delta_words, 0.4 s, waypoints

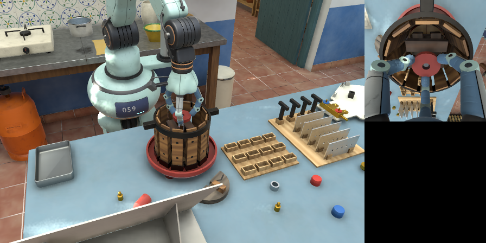R 3 504 726, 1 100 -1, 16 1 99, 48, tips 0 -30 146, 29 17 146, -28 16 146. Base. Camera 687, 0 59 81, 100 -1 0

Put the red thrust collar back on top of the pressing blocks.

R down 11 close 15t500517494i474488489m525487489 B500500500
